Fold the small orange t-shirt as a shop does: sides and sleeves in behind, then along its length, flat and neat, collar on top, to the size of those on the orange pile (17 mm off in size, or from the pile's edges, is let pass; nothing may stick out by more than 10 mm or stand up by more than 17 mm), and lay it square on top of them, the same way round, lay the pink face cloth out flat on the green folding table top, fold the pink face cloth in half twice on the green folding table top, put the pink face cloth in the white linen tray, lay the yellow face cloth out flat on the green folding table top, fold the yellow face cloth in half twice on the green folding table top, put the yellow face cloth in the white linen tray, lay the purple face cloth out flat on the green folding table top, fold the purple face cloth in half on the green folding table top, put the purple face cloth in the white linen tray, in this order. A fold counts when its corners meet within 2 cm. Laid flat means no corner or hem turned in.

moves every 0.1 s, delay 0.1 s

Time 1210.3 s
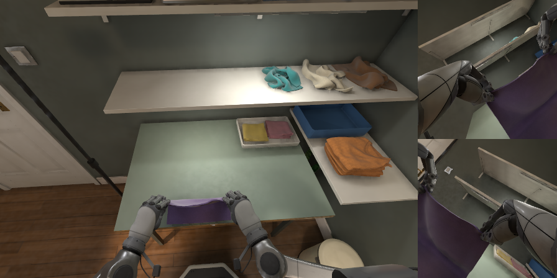C550 R516662315470566569474425561000t517540635i526553635m508554637r489551632e619626244 L459662311521567571482574436000t517459636i525443636m506445637r489448632e387626197

R500475498500498500500t502516495 L500475498500502500500t502482494e509499484
R501474496500498500500t502516495 L500473497500502500500t502482494e512499482
R501473495500498500500t502516495 L500473495500502500500t502482494
R501474495500498500500t502516495 L500474495501502500500t502482494
R501476495501497500500t502516495 L500476495501502500500t502482494e518502483
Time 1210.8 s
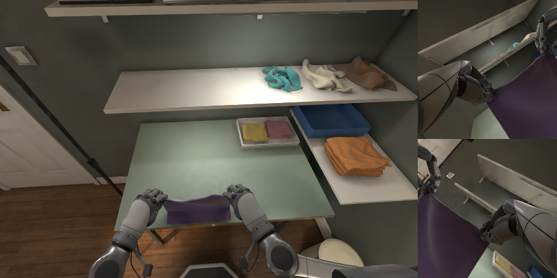C550 R516648314468568566470426561000t517540635i526553635m508554637r489551632e624622245 L459648310524568570479574436000t517459636i525443636m506445637r489448632e392625189

R500479494501497501500t502516495 L501479495501503500500t502482494e509500489
R500483494501498501500t502516495 L501481494501503500500t502482494e492494498
R500488493501497500500t502516495 L500486493501502500500t502482494
R500492491501497500500t502516495 L499492492501503500500t502482494e489492499
R501495486501496501500t502516495 L501495487501504499500t502482494e463480512
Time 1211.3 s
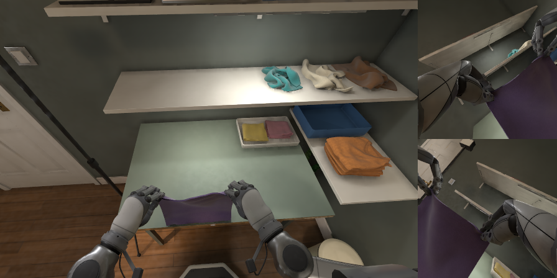C550 R516638311464567565467426558000t517540635i526553635m508554637r489551632e628618245 L459638307527567569475574438000t517459636i525443636m506445637r489448632e393623184

R502497480502495502500t502516495 L501498480502505499500t502482494e441467526
R502500479502495501500t502516495 L500499479503505499500t502482494e448467524
R501502481502496501500t502516495 L500501481502504498500t502482494e468476515
R501509485t502516495 L501509485t502482494e482486510
R502518490t502516495 L501518490500501500500t502482494e490494509
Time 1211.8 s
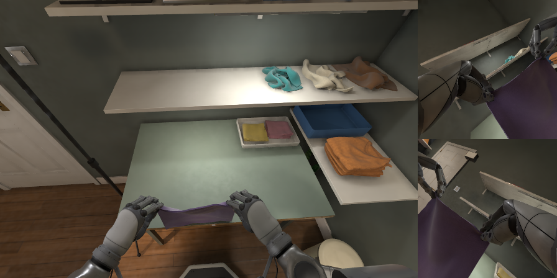C550 R517637302458565564465424554000t517540635i526553635m508554636r489551632e633613242 L460637299533564569472577442000t517459636i525443636m506445637r489448632e372610192

R501522495t502516495 L501522495t502482494e494499510
R500523498t502516495 L501523498t502482494e497503511
R500521500t502516495 L500521499t502482494
R500518500t502516495 L500518500t502482494
R499512503498501499500t502516495 L500513504498499501500t502482494
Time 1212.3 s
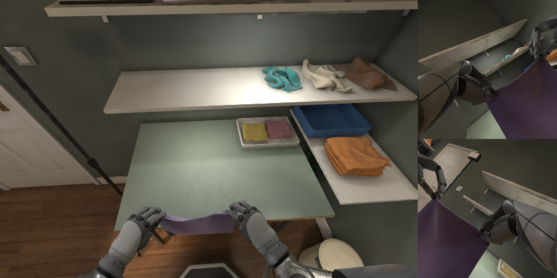C550 R517648299457564564465423553000t517540635i526553635m508554636r489551632e631615241 L460648295534564569472577443000t517459636i525443636m506445637r489448632e369610197

R499507509497502498500t502516495 L500508509497498501500t502482494
R499504515496503497500t502516495 L500504515496497502500t502482494
R498502521495505497500t502516495e491509505 L499502521494495503500t502482494
R498501521495505497500t502516495 L500502521494495503500t502482494
R499501518495504497500t502516495 L500500518495495503500t502482494e553528472
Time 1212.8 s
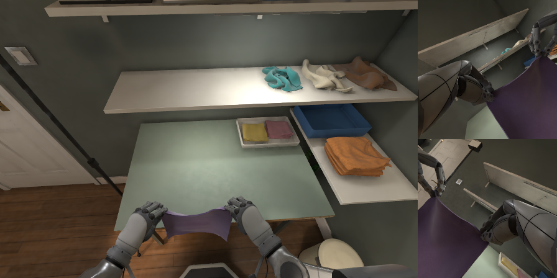C550 R516653305463569562465427559000t517540635i526553635m508554636r489551632e628619243 L460653302529569566473572437000t517459636i525443636m506445637r489448632e377617195

R499501516496504497500t502516495 L499500516496496502500t502482494e558527474
R499502516496504497500t502516495 L500501516496496501500t502482494e519515505
R498504518495504497500t502516495 L500503518495495502500t502482494e480505535
R497506520494504497500t502516495 L497507520494495503500t502482494e474503543
R496506521494505497500t502516495 L497508520494496503500t502482494e482504539
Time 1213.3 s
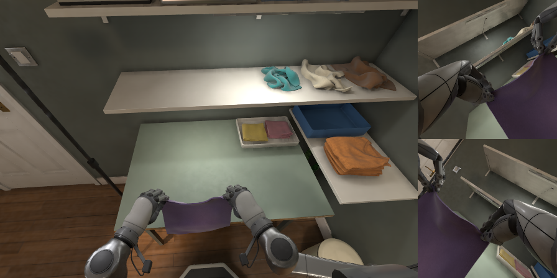C550 R515655315470575558466434567000t517540636i526553635m508554636r489551632e622623247 L459654311523575562475566429000t517459636i525443636m506445637r489448632e389627196

R497505519495505497500t502516495 L499507519493496503500t502482494e489505536
R499506517495504497500t502516495 L500506517493496503500t502482494e493505534
R500507517494504497500t502516495 L500507516494496503500t502482494e496504531
R499507517494504497500t502516495 L500508517494496502500t502482494e498505530
R498508517494504498500t502516495 L500509517493496502500t502482494e500505529
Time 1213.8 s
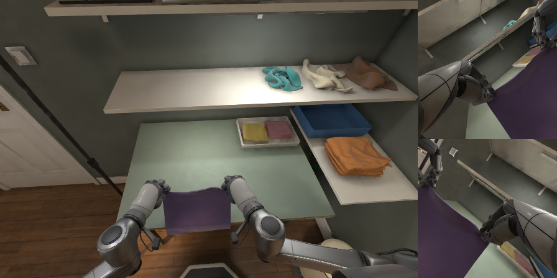C550 R515659326479584551468445578000t517540636i526553635m508554636r489551632e617627254 L458659322514584553478555419000t517459636i525443636m506445637r489448632e384629214

R498510517494504498500t502516495 L499509516493496502500t502482494e502505527
R499511516494504497500t502516495 L499510516493496502500t502482494
R499511515493504497500t502516495 L500511515493496501500t502482494
R499512514493503498500t502516495 L500512515493497501500t502483494
R499513514494503498500t502516495 L500513515494497501500t502483494
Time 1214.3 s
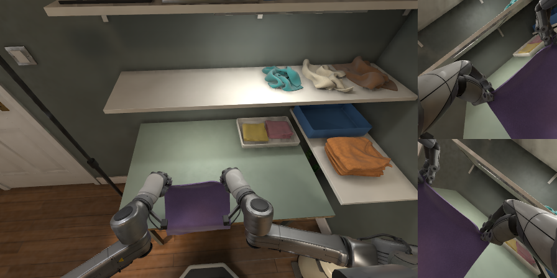C550 R515665334486590542472456585000t517540636i526553635m508554636r489551632e611629262 L458665331509590543483544412000t517459636i525443636m506445637r489448632e385632227

R499513514494503498500t502516495 L500513514494497502500t502483494
R498513514494503498500t502516495 L500513513494497502500t502483494
R499514513494503498500t502516495e491500516 L499514513494498501500t502483494
R499514512495502498500t502516495 L499514513494498501500t502483494
R499515511495501499500t502516495 L499515512494498501500t502483494
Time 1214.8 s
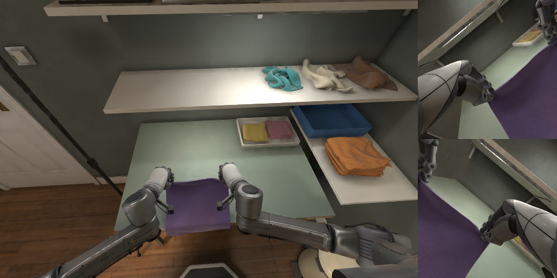C550 R514674343492595530476469592000t517540636i526553635m508554636r489551632e605630269 L457674339505595531487532406000t517459635i525443636m506446637r489448632e389634238

R500515512495502499500t502516495 L500516511495498501500t502483495
R500516511495502498500t502516495 L500515511495499500500t502483495e504499519
R499516511495501498500t502516495 L500515511494499500500t502483494
R499515511494501499500t502516495 L499516511495498501500t502483494
R499515511494502499500t502516495 L499516511495498501500t502483494
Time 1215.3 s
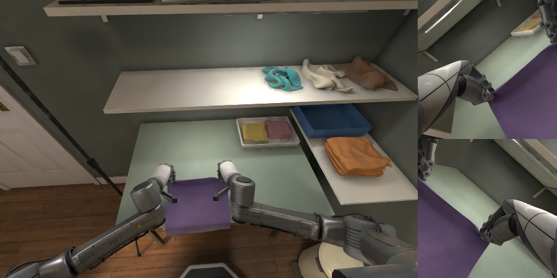C550 R513684349495598521477479595000t517540636i526553635m508554636r489551632e600631275 L457684346503598521490521403000t517458636i525443636m506446637r489448632e391635247

R499514511495502499500t502516495 L500514510495499500500t502483494
R500512509496501499500t502516495e492498512 L500512509495499501500t502483494
R500509507497501499500t502516495e495497511 L499509507497499501500t502483494
R500507505t502516495 L500506505498499500500t502483494
R500504502499500500500t502516495 L500503502t502483494
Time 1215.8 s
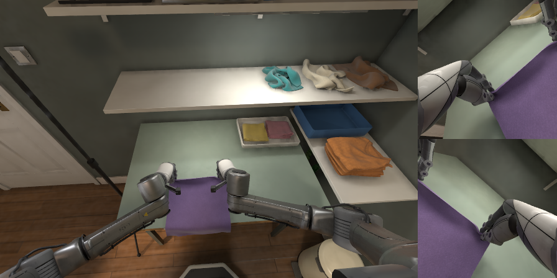C550 R513692354498599512480488597000t517540636i526553635m508554636r489551632e596630280 L457692351501599512492512401000t517458635i525443636m506446637r489448632e395635254

Rt502516495 Lt502483494
Rt502516495 Lt502483494
Rt502516495 L500499499499500500500t502483494
Rt502516495 Lt502483495
Rt502516495 Lt502483495
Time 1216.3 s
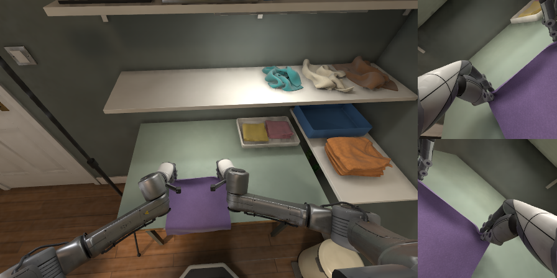C550 R513693355497599511480489597000t517540636i526553635m508554636r489551632e595630281 L457693351501599511493511401000t517458635i525443636m506446637r489448632e396635255

Rt502516495 Lt502483494
Rt502516495 Lt502483494
Rt502516495 Lt502484494
Rt502516495 Lt502483494
Rt502516495 Lt502483494i498508497
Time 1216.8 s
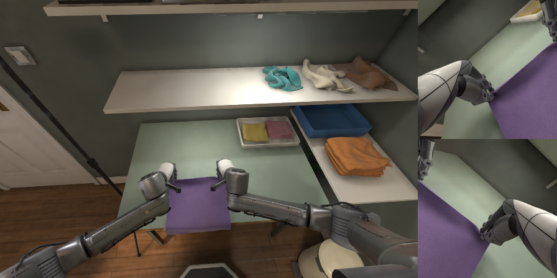C550 R513693355498599511480489597000t517540636i526553635m508554636r489551632e595630281 L457693351501599510493510401000t517458635i525443636m506446637r489448632e396635255

Rt502516495 Lt502483494
R500500502499501500500t502516495 L500500502t502483494
R500502507498501499500t502516495 L499502506499499500500t502483494
R499503513498501499500t502516495 L499503509498499501500t502483494
R499503516498501500500t502516495 L499503512497499501500t502483494
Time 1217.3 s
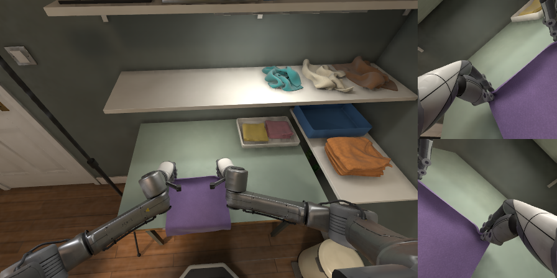C550 R513694358498600509481491598000t517540636i526553635m508554636r489551632e594630283 L456694353501600509494509401000t517458635i525443636m506446637r489448632e396635257

R499502514498502500500t502516495 L499502511497498500500t502483494
R499501511498502499500t502516495 L499501508t502483495
R499500506t502516495 L499500504499499500500t502483495
R500498503t502516495 L500499501t502483494
R501496499t502516495 L501497498t502484494
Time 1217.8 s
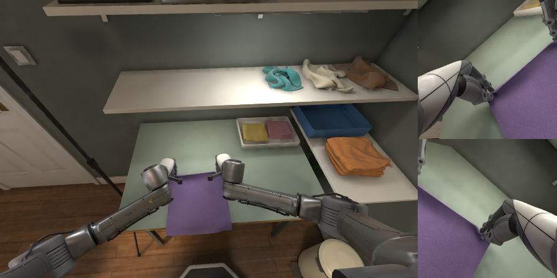C550 R512695363499600505483495598000t517540636i526553635m508554636r489551632e590629287 L456695358501600505496505400000t517458636i525443636m506446637r489448632e399634261

R501493495t502516495 L501493495501500500500t502484494e496498499
R501491492502500501500t502516495 L500490491502500500500t502483494e494498496
R501489489503500501500t502516495 L500489489503500500500t502483495
R501488488t502516495 L501489488503500500500t502483495
R501489489502500500500t502516495 L501489489502500500500t502483495
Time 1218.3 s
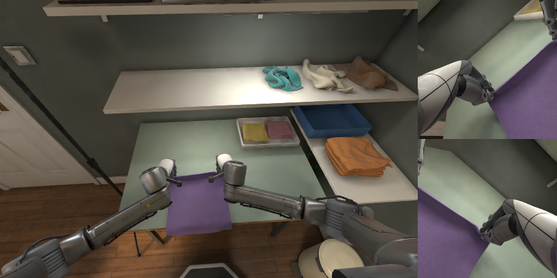C550 R513691361498600508483492598000t517540636i526553635m508554636r489551632e592629285 L456692355501600508496508400000t517458635i525443636m506446637r489448632e397634259

R501491490503500500500t502516495e506500496 L500491490502500500500t502483494
R501492490503500500500t502516495e506500496 L500491490503500500500t502484494
R501492490503500501500t502516495e504501494 L501492490503500500500t502484494
R500493490503500501500t502516495e503501494 L501493491503500500500t502483494
R500494492t502516495 L501494492t502483495
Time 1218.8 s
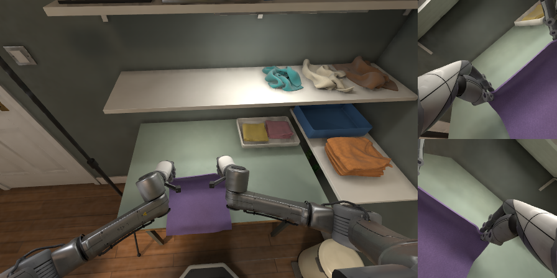C550 R513686355498599513483486598000t517540636i526553635m508554636r489551632e596630282 L456686349501599513496513401000t517458635i525443636m506446637r489448632e394635253

R501496494502500500500t502516495 L501496494502500500500t502483495
R501498496t502516495 L501497496t502483495
Rt502516495 Lt502484494
R500499499t502516495 Lt502484494
Rt502516495 Lt502484494
Rt502516495 Lt502483495
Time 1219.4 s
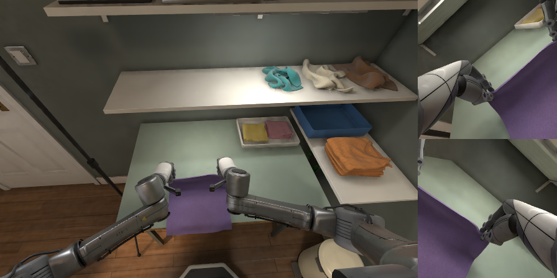C550 R513685354497599516483484597000t517540636i526553635m508554636r489551632e597630280 L456685348501599516496516401000t517458636i525443636m506446637r489448632e394635251

R501497496501500500500t502516495 L500498496501500500500t502483495
R501494491503500501500t502516495 L500495492503500500500t502483495
R501492484505500501500t502516495 L500492486505500500500t502484494
R501490479507500501500t502516495 L501490481507501499500t502484494
R501491477508499502500t502516495 L501490479508501499500t502484494i498509497e496502475
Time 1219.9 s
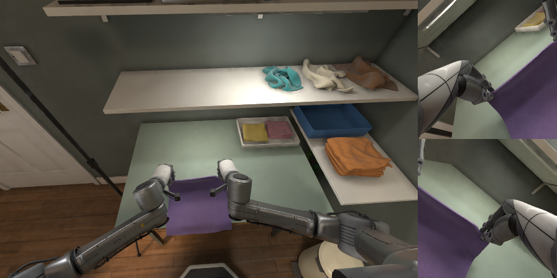C550 R514682349497598521484479596000t517540636i526553635m508554636r489551632e598631276 L457682344501598521496521402000t517458636i525443636m506446637r489448632e394636246

R502493477508499502500t502516495 L501492479509500500500t502483495e498502474
R502495477508499502500t502516495 L502495479509500500500t502483495
R501497477509500502500t502516495e506504478 L502497479509501499500t502483495
R501498477509500502500t502516495 L501498479509501499500t502483495
R502499477509499501500t502516495 L501500479509500499500t502483494
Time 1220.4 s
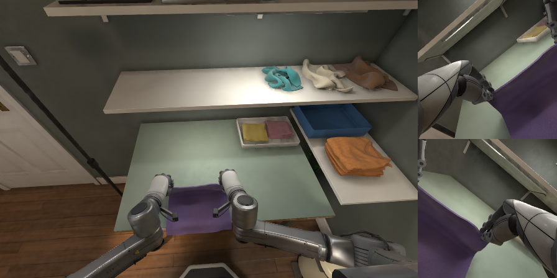C550 R514679338493593536484463592000t517540636i526553635m508554636r489551632e603634264 L457679333502593537495537407000t517458636i525443636m506446637r489448632e393637231

R502502476509499501500t502516495 L501502478510500499500t502483494
R501505475510500502500t502516495 L501504477510500499500t502483494e506499467
R501506475511500503500t502516495 L501506477510500499500t502483494e506498470
R501508476510499502500t502516495 L501508478511501499500t502483494e505497472
R501510477510499502500t502516495 L502510478511501500500t502483494e503496478
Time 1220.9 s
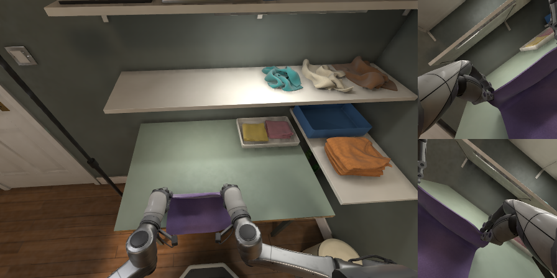C550 R515680326490584553485447583000t517540635i526553635m508554636r489551632e605635251 L458680323504585553495553415000t517457636i525442636m506446637r489449632e396636213

R501510478510499502500t502516495 L502511478510501500500t502483494
R501510478509499502500t502516495 L501511479508501499500t502483494
R501511479507499502500t502516495 L501511480507501499500t502483494
R501512480507500501500t502516495e499501495 L501512481507500499500t502483494
R501513481507500501500t502516495 L501513482507500499500t502483494
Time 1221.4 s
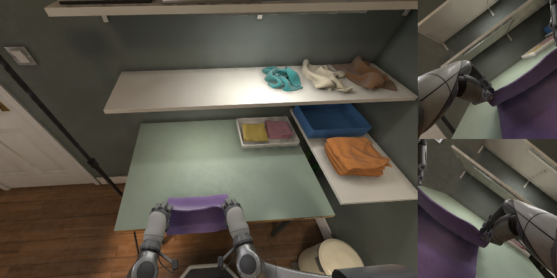C550 R516686315487574566486433573000t517540635i526553635m508554636r489551632e605636243 L458686312505575567495567426000t517457636i525442636m506446637r489449632e394634206

R502514482506500501500t502516495 L501514483506501499500t502484494
R502515482505499501500t502516495 L501515483506501500500t502484494
R501515485504499501500t502516495 L500516485505500500500t502483495
R501514487504500501500t502516495 L501515487504500500500t502483495
R501512489503500501500t502516495 L501512490503500500500t502483495
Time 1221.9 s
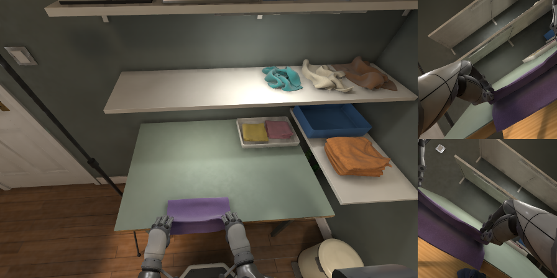C550 R516693307485567573486426566000t517540635i526553635m508554636r489551632e603638241 L459693304506567574495574433000t517458635i525443636m506446637r489449632e394634208

R501509492502500500500t502516495 L501509493t502484494m500507496
R500506495t502516495 L501505496501500500500t502484494
Rt502516495 L500502498t502484494
Rt502516495 Lt502484495
Rt502516495 Lt502484495
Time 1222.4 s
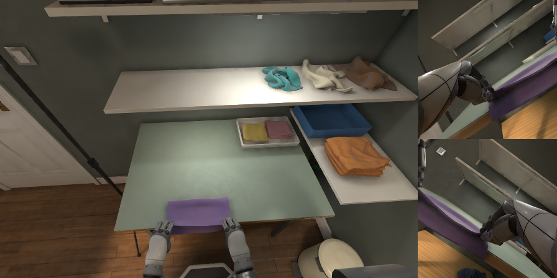C550 R516697304485564575487423563000t517540635i526553635m508554636r489551632e600639240 L459697301506564577495577436000t517457635i525442636m507446637r489449632e395635209

Rt502516495 Lt502484495
Rt501513496i498495498m499497498r500503500 Lt501488495i499507497m499504497r500497500
R500500501t500501498i500507501m499508499r500508500 L500499501t499501498i500496499m500493498r500492500
R500499501t498488499i501518502m499515500r500520500 Lt498514499i500483501m500485500r500480501
R500499499t498484499i500521501m499518499r500524501 L500499499t497518499i499484499m500482499r500476501
R501499496i499519500m500515500r500516500 L500499495i500486499m500484500r500484499
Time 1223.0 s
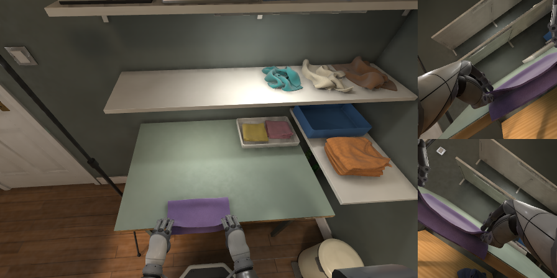C550 R516697304485564575487424563014t516535634i526565637m507565636r489566632e600639240 L459697301506564576495577436015t516464634i525432637m507435636r488434632e395635209

R502500492i499508499 L500500492t499507500i500495499m500492499
R503500489i499502499m500503500 L500500489r500499499
R503501487 L499501487
R502502486 L499502486
R503502485 L499502485
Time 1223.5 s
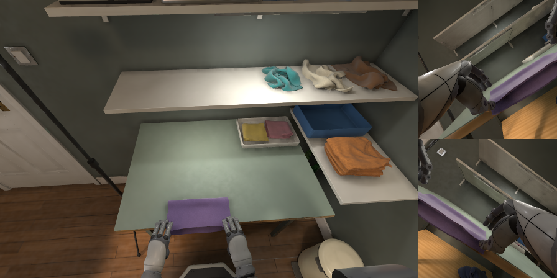C550 R517697299485564575487423563036t514525634i525576636m506576635r489577632e601639237 L459697296506564576495577436035t514475634i525424635m507424635r488423631e395634206

R503502485 L499502484
R503502486 L499502485
R503503488 L499502487
R503504489 L500503490
R502503493 L500503493
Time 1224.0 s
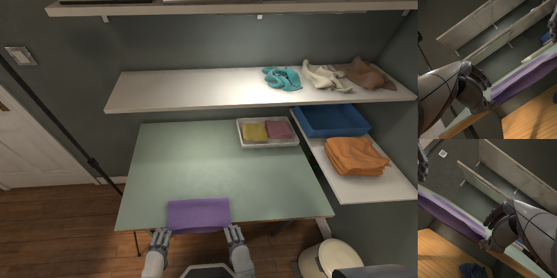C550 R519699293485564575487423563036t514524634i525576636m506576635r489577632e601638234 L458699289506564577495577436035t514475634i525424635m507424635r488423631e394633203

R500501497
hold
L500500500
hold
R500500502t500497500i500503500m500504500r500504500 L501501501500501500500t499503500i500496500m500496500r500496500
R500501504500499500500t499494500i500507500m500507500r500507500 L501502503t499507500i500493500m500493500r500493500
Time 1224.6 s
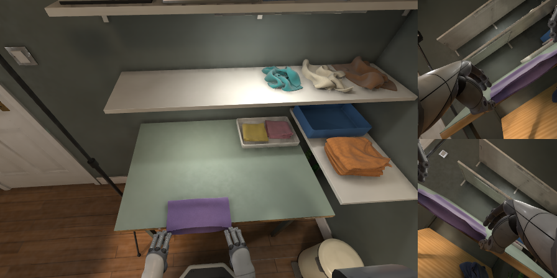C550 R519700291485564575487424563036t514524634i525577636m506576635r489577632e601638232 L458700288506564577495577436035t514475634i525424635m507423635r488423631e395633202

R499503506500498500500t498491500i500510500m500510500r500510500 L501502505499502500500t498510500i500490500m500490500r500490500
R498504508499497500500t498490500i500510500m500510500r500510500 L502503507499503501500t498510500i500490500m500490500r500490500
R498504509499497499500 L502504508499503501500
R498504509499497499500 L502504508499503500500
R499504509498498500500 L501504508498502500500
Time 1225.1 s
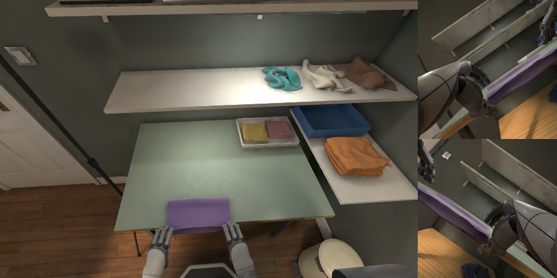C550 R518702295482565574484424563061t512513634i525589636m506590635r489590632e601638236 L459702291509565575492576435061t512488634i525410635m507410635r488410631e394633206

R499504508498498500500 L501503508498502500500
R500503509498498500500 L500503509498502500500
R500502509497499500500 L499503510496501500500
R500502508496500499500 L499502511495500500500
R500502508495500498500 L500502510495500501500
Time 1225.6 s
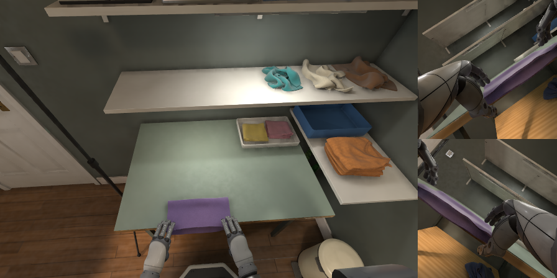C550 R517704300480569570481427566062t512512634i525589636m506590635r489590632e602638240 L459704296511569571490572431062t512488634i525410635m507410635r488409631e393634210

R500502507494500498500 L500502509495500501500
R499503506494500499500 L500503508495500501500
R499504505496500499500 L500504506495500500500
R500505503497500499500 L500505504496500500500
R500506502497500499500 L500505503497500501500
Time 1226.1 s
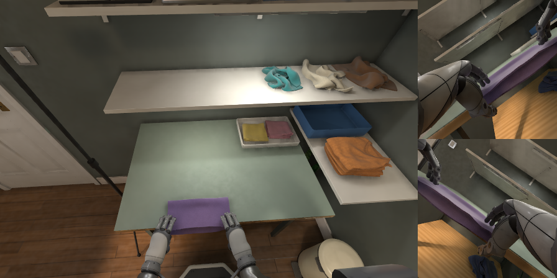C550 R517706303482576563479435573062t512512634i525590636m506590635r489590632e603637241 L459706301510576564489565425062t512488634i525410635m507410635r488409631e392634211

R500504501498500499500 L499505502
R500503500 L499503500499500500500
L500501499
R500501499 L500501497501499500500
R500502497501500501500 L500502495502500500500
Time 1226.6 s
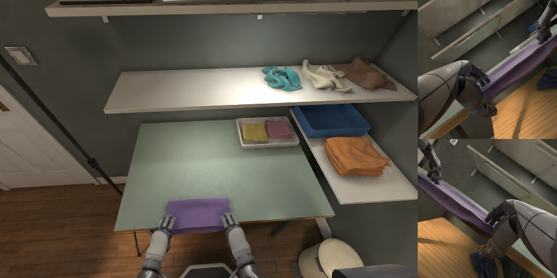C550 R517708304483577561479436574062t512512634i525590636m506591635r489591632e602638242 L459708301510577563489564424062t512488634i525409635m507409635r488409631e393635212

R501502496502500501500 L501502494502500500500
R500502495503500501500 L501501493502500500500i500502500m499503500
R500502494503500501500m500497500 L500501492503500500500i500503500
R500501494502500500500i500497499 L500501492503500499500m500504500
R501501494502500500500m501496499 L501501493502500499500i499504500m500504500
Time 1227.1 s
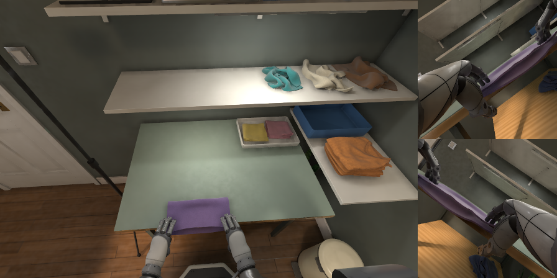C550 R517709302482574565480432571064t512512634i525592636m506593636r489591632e601638241 L459709298510574567489567427064t512488634i525408635m506408635r488409631e394635212

R501501495502500501500m501495499 L501501493502500500500m500504500
R500501496i501497500 Lm500504500
R500501497501500500500m500495499 L500501497
hold
Li500504500m500505499
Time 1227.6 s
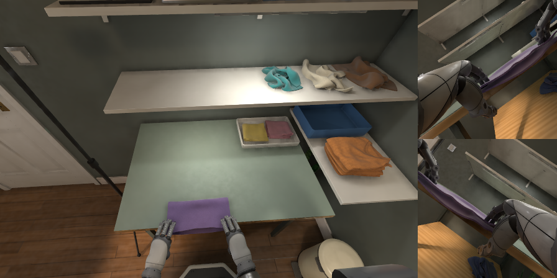C550 R517709301481572567481430569063t512512634i525591635m507591635r489591632e600639241 L459709297510572569490569429063t512488634i524409635m506409636r488409631e394635212

Ri500497501m499495500
Ri499496501 L501500498500500500500
Rm499496500 Lt500501500i500503500m501504499
R498499500501499500500t501503500i500495500m500499500r500496500 L503499500501501500500t500497500i500504500m501501500r500504500
R493497504502498501500t501507500i500493500m500500499r500493500 L506497504503502499500t501494500i500507500r500507500
R493496506504498501500t502510500i500490500m500501500r500490500 L506495507505502499500t502491500i500510500m500499500r500510500
R497495507506499502500t500501500i500499500m500498500r500496500 L502495507506501499500t500500499i501500500m500501500r500504500
R500494506506500502500t500505499i500498499m500494500r500497500 L499494506506500499500t500496500i500502500m500505500r500503500e503502503
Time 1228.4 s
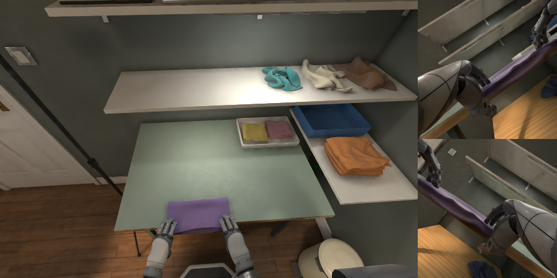C550 R515707302479569570480427566053t513518634i525583636m506591635r489584632e599639243 L461707299512569572489573432053t513483634i524416636m507410635r488416631e395636214

R501492506506500502500t500501500i500496500m500497500r500498500 L499492505506500499500t500499500i500502500m500502500
R501490504505500501500t501503500i500495500m500496500r500497500 L499490504505500499500t501496500i500505500m500503500r500503500
R501489503t500503500m500495500 L499489503t501496500i500504500m500505500
R500489502 L499489502i500503500
R500490500m500495500 L500490500m500505500
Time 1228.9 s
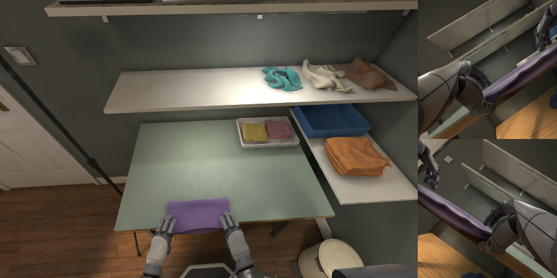C550 R515703305478562575482421559043t514522634i525578636m506584635r489579632e599639244 L461703302513562577490579439045t514479634i525420636m507415635r488421631e394636215

R500493499t499500500i500498500m500501500r500498500 L500493499t500501500m500501500r500501500
Rt500505499i500495499m500499500r500495500 Lt500495499i500504499m500501499r500505500
Rt500500501i500501500m500498500r500500499 L500499499t500499500i501500500m500502500r500500501
Rt500501500i500499500m500499500r500499500 Lt500498500i500501500m500501500r500501500
Rt500498500i500503500m500498500r500503500 Lt500502500i500498500m500502500r500498500
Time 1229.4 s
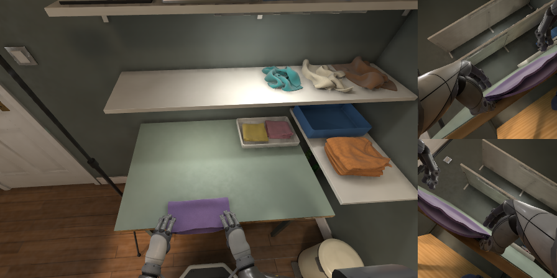C550 R515700306478562575482421559036t514525634i525575635m506580635r489576631e600639244 L460700302513562577490578439037t514475634i525424635m507419635r488424631e393635214

Rt500499500 Lt500501500m500502500
Li500499500
Lr500499500
R501499499t500501500i500499500m500499500r500498500 Lt500499500i500501500m500501500r500502500
R502500498t501505500i500496500m500496500r500495500 L500500498t501496500i500504500m500504500r500505500
R502501497m500496500r500495500 L499501497i500504500m500505500
R502501496t501504500i500496500m500496500r500495500 L498501496t501496500i500504500m500505500r500505500
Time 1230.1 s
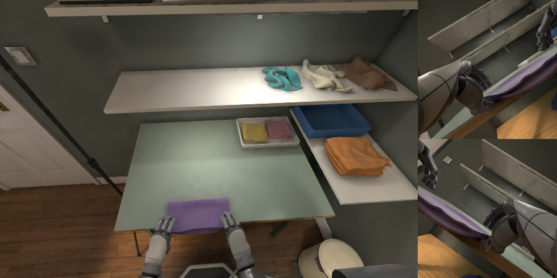C550 R516700305478562575482421559036t514525634i525577635m506577635r489577631e601638244 L460700302513562577490579439035t514475634i525424635m507423635r488424631e393635214

R502501496t501504500i500496500m500496500r500495500 L499501496t500497500i500504500m500505500r500505500
R502501497i500496500m500496500r500495500 L499501496t500497500i500504500m500505500r500505500
R501501498t501504500i500496500m500496500r500495500 Lt500497500i500504500m500505500r500505500
R501500498t501504500i500496500m500496500r500495500 L499500498t501497500i500504500m500505500r500505500
Ri500496500m500496500r500495500 Lt501496500i500504500m500505500r500505500
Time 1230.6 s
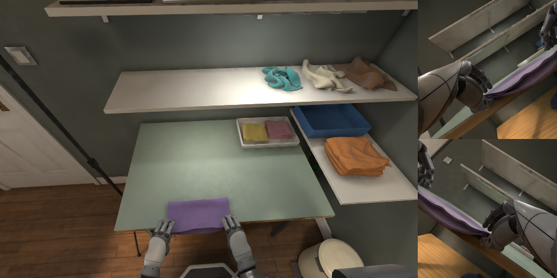C550 R516701304478562575482421559022t515532634i525570635m506570635r489568631e601638243 L460701300513562577490579439022t515470634i525431635m507432635r488433631e393635214

Rt501504500i500496500m500496500r500495500 Li500504500m500505500r500505500
Rt501504500i500496500m500495500r500495500 Lt501496500i500505500m500505500r500505500
Rt501504500i500496500m500495500r500495500 Lt501496500i500505500m500505500r500505500
Rt501504500i500496500m500495500r500494500 Li500505500m500505500r500505500
Rt501504500i500496500m500495500r500494500 Lt501496500i500505500m500505500r500505500
